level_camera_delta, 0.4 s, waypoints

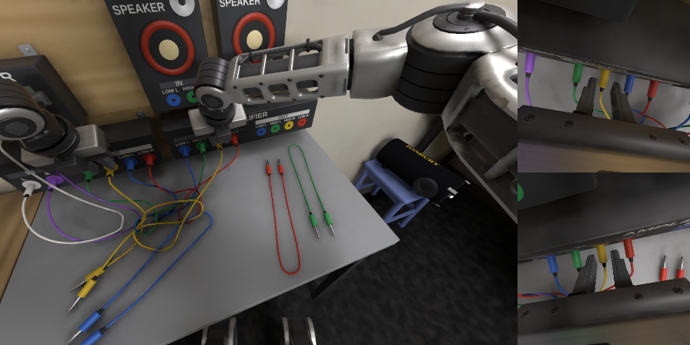R -101 336 406, -16 89 42, 94 0 35, 23. L -355 332 309, -14 92 38, 94 0 35, 23. Base. Head 0 49. Camera 1244, 0 75 66, 100 0 0

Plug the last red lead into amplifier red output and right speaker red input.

R579487486497504507500 L563466489499502501500 B500500500
